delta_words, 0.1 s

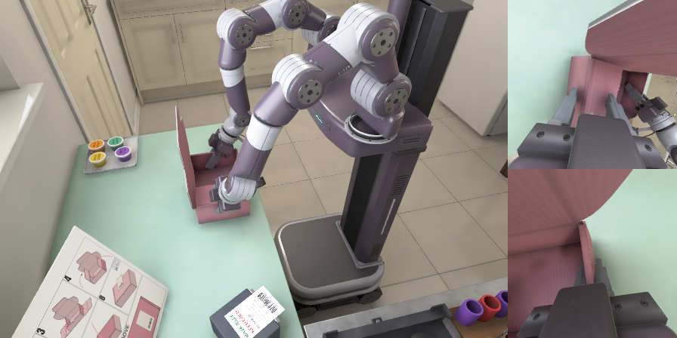R -183 806 901, -54 83 -11, -20 0 98, 14. L -127 750 676, -36 79 50, -15 -58 80, 54. Base. Camera 833, -2 68 73, 100 3 0

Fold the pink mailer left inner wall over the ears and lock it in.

R left 1 down 13 tipnear 1 tipleft 2 close 4 L left 2 down 5 away 4 tipnear 9 cw 1 tipright 3 close 4 B500500500
